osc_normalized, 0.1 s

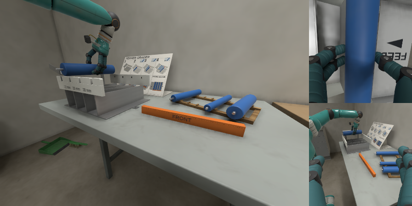R 329 -207 1064, 26 96 -7, 97 -26 4, 126, tips 0 -75 146, 12 74 147, -12 74 147. L 445 623 927, -31 42 -85, -8 88 47, 44, tips 0 30 145, 12 -31 147, -12 -31 146. Base. Head 34 17. Camera 168 53 917, 79 54 -30, 56 -83 0

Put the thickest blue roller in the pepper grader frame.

[0.000, 0.000, 0.000, 0.000, 0.000, 0.000, -1.00, 0.000, 0.000, 0.000, 0.000, 0.000, 0.000, 0.000, 0.000, 0.000, 0.002, 0.002, -0.014, 0.000, 0.000, 0.000, 0.52, 0.000, 0.000, 0.000, 0.000, 0.000, 0.000, 0.000, 0.000, 0.000, 0.000, 0.000, 0.000, 0.000, 0.000]
